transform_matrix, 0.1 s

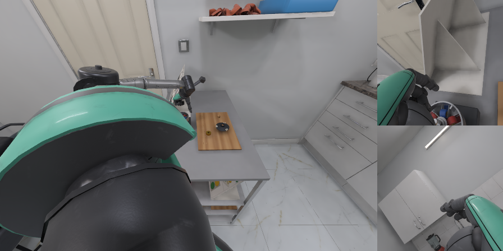R 510 -246 642, 82 57 4, 51 -76 40, 96, tips 15 -12 123, 21 106 124, 4 106 125, -13 107 122, -28 104 102. L 325 687 149, 17 4 -98, 18 -98 0, 62, tips 15 6 125, 15 -98 126, 6 -43 74, -10 -40 66, -22 -39 59. Base. Head 63 40. Camera 54 76 566, 33 69 -65, 89 -45 -3
right matrix: -0.257 0.510 0.821 0.510 0.311 -0.761 0.570 -0.246 0.915 0.402 0.037 0.642; gripper: 0.096; thumb: 0.015 -0.012 0.123; index: 0.021 0.106 0.124; middle: 0.004 0.106 0.125; ring: -0.013 0.107 0.122; little: -0.028 0.104 0.102
left matrix: 0.969 0.176 0.173 0.325 0.173 -0.984 0.035 0.687 0.176 -0.004 -0.984 0.149; gripper: 0.062; thumb: 0.015 0.006 0.125; index: 0.015 -0.098 0.126; middle: 0.006 -0.043 0.074; ring: -0.010 -0.040 0.066; little: -0.022 -0.039 0.059
base: 0.000 0.000 0.000
head: 1.103 0.690

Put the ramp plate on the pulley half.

right matrix: -0.257 0.510 0.821 0.511 0.311 -0.761 0.570 -0.246 0.915 0.401 0.037 0.642
left matrix: 0.980 0.115 0.161 0.341 0.112 -0.993 0.027 0.678 0.163 -0.008 -0.987 0.156; gripper: 0.047; thumb: 0.015 -0.004 0.123; index: 0.015 -0.086 0.119; little: -0.021 -0.039 0.059
